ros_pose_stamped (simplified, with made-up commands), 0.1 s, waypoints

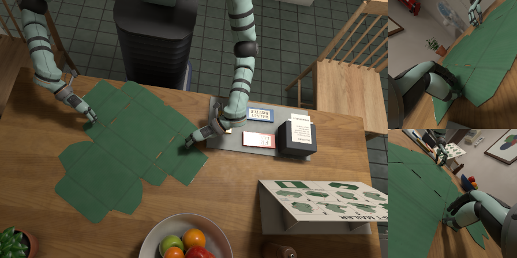R 500 -170 18, 19 28 -94, 53 77 34, 16, tips 13 25 105, 18 54 106, 3 53 105. L 541 209 19, 20 -27 -94, -55 76 -34, 18, tips 11 -22 105, 18 -53 106, 3 -54 105. Base. Camera 848 133 977, -35 8 -93, -11 99 12
right_pose: {position: {x: 0.4999, y: -0.1704, z: 0.0182}, orientation: {x: 0.293, y: 0.941, z: 0.164, w: 0.050}}
right_gripper: {position: 0.0164}
right_thumb: {thumb_x: 0.0131, thumb_y: 0.0246, thumb_z: 0.1052}
right_index: {index_x: 0.0177, index_y: 0.0538, index_z: 0.1056}
right_middle: {middle_x: 0.0035, middle_y: 0.0534, middle_z: 0.1055}
left_pose: {position: {x: 0.5415, y: 0.2089, z: 0.0185}, orientation: {x: -0.304, y: 0.937, z: -0.164, w: 0.054}}
left_gripper: {position: 0.0184}
left_thumb: {thumb_x: 0.0109, thumb_y: -0.0225, thumb_z: 0.1046}
left_index: {index_x: 0.0177, index_y: -0.0532, index_z: 0.1056}
left_middle: {middle_x: 0.0034, middle_y: -0.0538, middle_z: 0.1055}
base: {forward: 0.0000, left: 0.0000, turn_left: 0.000}

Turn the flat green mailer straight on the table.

right_pose: {position: {x: 0.5360, y: -0.2309, z: 0.0177}, orientation: {x: 0.294, y: 0.940, z: 0.166, w: 0.049}}
right_gripper: {position: 0.0190}
right_thumb: {thumb_x: 0.0134, thumb_y: 0.0219, thumb_z: 0.1056}
right_index: {index_x: 0.0177, index_y: 0.0540, index_z: 0.1056}
right_middle: {middle_x: 0.0035, middle_y: 0.0533, middle_z: 0.1055}
left_pose: {position: {x: 0.4924, y: 0.1459, z: 0.0183}, orientation: {x: -0.304, y: 0.937, z: -0.167, w: 0.053}}
left_gripper: {position: 0.0173}
left_thumb: {thumb_x: 0.0141, thumb_y: -0.0231, thumb_z: 0.1053}
left_index: {index_x: 0.0177, index_y: -0.0534, index_z: 0.1056}
left_middle: {middle_x: 0.0034, middle_y: -0.0537, middle_z: 0.1055}
base: {forward: 0.0002, left: -0.0008, turn_left: 0.000}
